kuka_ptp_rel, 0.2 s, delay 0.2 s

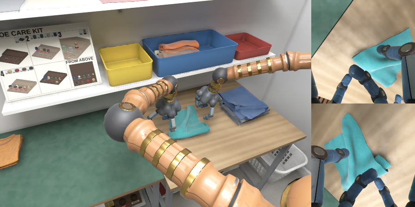R joints 22 98 -116 80 92 -54 -119, 845 -65 128, 26 8 -96, -97 2 -26, 95, tips 0 -57 179, 139 0 161, 0 58 178, 22 0 137. L joints 34 94 -108 83 92 -63 -132, 818 165 131, 15 -9 -98, 99 -3 15, 94, tips 0 57 179, 140 0 161, 0 -57 179, 23 0 138. Torso joints 340. Base. Camera 85 512 920, 72 -27 -64, -35 -94 1

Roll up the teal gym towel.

R: PTP_REL {A1 -1.11, A2 -2.08, A3 0.63, A4 -2.02, A5 1.98, A6 -2.11, A7 -1.58}
L: PTP_REL {A1 -2.60, A2 -1.84, A3 0.15, A4 -2.83, A5 0.68, A6 -1.30, A7 -0.28}
L: GRIP(94.7)
